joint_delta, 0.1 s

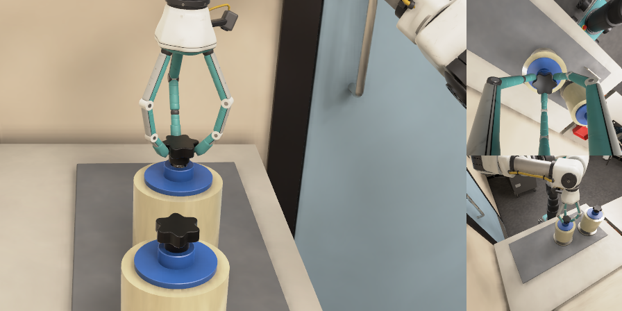R joints 139 48 -123 100 -63 87 126, 501 -204 1062, 1 1 -100, -12 99 1, 43, tips 0 -27 199, 24 14 199, -25 15 199. Torso joints 290. Base. Camera 604 780 1524, -16 -89 -43, -99 15 7

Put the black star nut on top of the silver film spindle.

R506502493506501491680485t500524493i465482486m534480486 B500500500
